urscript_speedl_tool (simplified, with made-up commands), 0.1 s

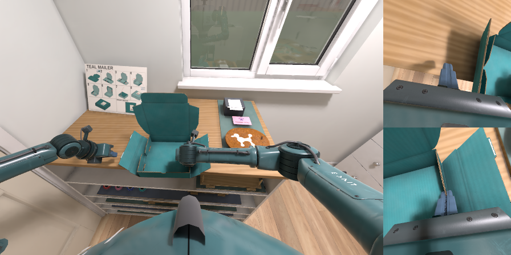R -5 545 393, 3 82 58, 100 -1 -4, 2. L -350 515 372, 18 86 47, 98 -19 -3, 0. Base. Camera 1423, 0 68 73, 100 0 0

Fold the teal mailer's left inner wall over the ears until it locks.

right: speedl(in_tool([0.000, 0.000, 0.000, 0.00, 0.00, 0.00]), a=5)
right: rq_move(254)
left: speedl(in_tool([0.092, 0.168, 0.080, -0.06, -0.24, -0.10]), a=5)
left: rq_move(255)
set_base([0.000, 0.000, 0.00])
